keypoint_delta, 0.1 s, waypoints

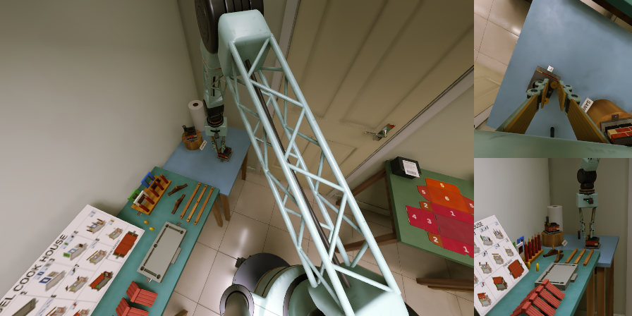R -116 857 669, 0 100 0, -100 0 3, 26. Camera 944, 0 82 57, 100 0 0

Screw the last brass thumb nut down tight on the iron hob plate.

R499500513495499501504500500
